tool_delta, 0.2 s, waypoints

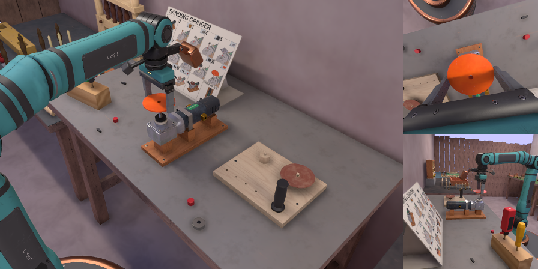R -127 606 911, 0 100 0, -67 0 74, 98. Base. Camera 810, 0 63 78, 100 0 0

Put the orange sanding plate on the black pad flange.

R499500518500500500495 B500500500
